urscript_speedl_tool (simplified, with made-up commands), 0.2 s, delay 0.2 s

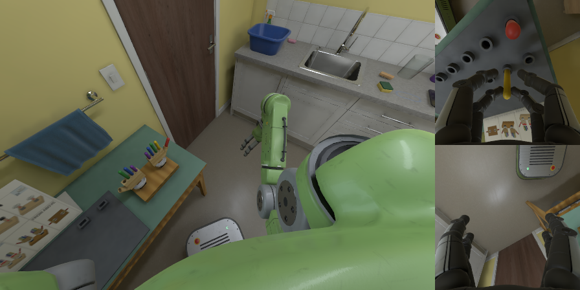R 195 590 379, 0 100 0, -93 0 -36, 126, tips 18 -74 147, 18 74 147, -18 74 147, -18 -74 147. L -701 765 -294, -10 97 24, -93 0 -37, 32, tips 19 24 147, 18 -24 147, -18 -13 148, -18 13 148. Base. Camera 852, 0 84 55, 100 0 0

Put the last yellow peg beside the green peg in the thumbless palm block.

right: speedl(in_tool([0.000, 0.000, 0.000, 0.00, 0.00, 0.00]), a=5)
right: rq_move(0)
right: set_thumb([0.000, 0.000, 0.000])
right: set_index([0.000, 0.000, 0.000])
right: set_middle([0.000, 0.000, 0.000])
right: set_ring([0.000, 0.000, 0.000])
left: speedl(in_tool([-0.055, -0.030, -0.077, 0.02, 0.00, 0.08]), a=5)
left: rq_move(190)
left: set_thumb([0.000, 0.000, 0.000])
left: set_index([0.000, 0.000, 0.000])
left: set_middle([0.000, 0.000, 0.000])
left: set_ring([0.000, 0.000, 0.000])
set_base([0.000, 0.000, 0.00])
